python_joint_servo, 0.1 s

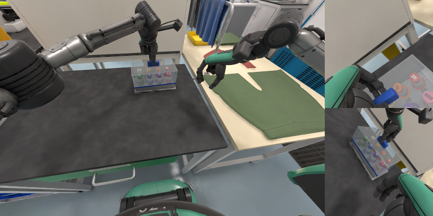R joints 54 73 -30 125 79 -75 15, 467 -234 984, -1 -1 -100, 87 49 -1, 33, tips 15 23 124, 24 71 125, 6 71 125, -10 40 66, -21 40 59. L joints 100 5 -82 59 55 -74 59, 678 -42 968, 2 -2 -100, -100 -4 -2, 13, tips 16 -31 125, 24 -59 126, 7 -59 125, -10 -43 56, -22 -42 51. Torso joints 207. Base. Head -8 42. Camera 154 -12 1249, 61 -10 -78, -14 -99 2
right.servo_j([0.942, 1.268, -0.515, 2.180, 1.384, -1.310, 0.265])
right.gripper.move(0.033)
right.move_thumb(0.015, 0.023, 0.124)
right.move_index(0.024, 0.071, 0.125)
right.move_middle(0.006, 0.071, 0.125)
right.move_ring(-0.010, 0.040, 0.066)
right.move_little(-0.021, 0.040, 0.059)
left.servo_j([1.740, 0.088, -1.439, 1.026, 0.957, -1.300, 1.031])
left.gripper.move(0.013)
left.move_thumb(0.016, -0.031, 0.125)
left.move_index(0.024, -0.059, 0.126)
left.move_middle(0.007, -0.059, 0.125)
left.move_ring(-0.010, -0.043, 0.056)
left.move_little(-0.022, -0.042, 0.051)
torso.move(0.207)
base.move(0.000, 0.000, 0.000)
head.move(-0.138, 0.733)

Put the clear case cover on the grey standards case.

right.servo_j([0.942, 1.269, -0.515, 2.181, 1.384, -1.310, 0.265])
left.servo_j([1.740, 0.089, -1.437, 1.028, 0.959, -1.297, 1.022])
left.gripper.move(0.001)
left.move_thumb(0.017, -0.049, 0.119)
left.move_index(0.022, -0.047, 0.121)
left.move_middle(0.006, -0.053, 0.122)
left.move_ring(-0.011, -0.043, 0.056)
left.move_little(-0.021, -0.041, 0.051)
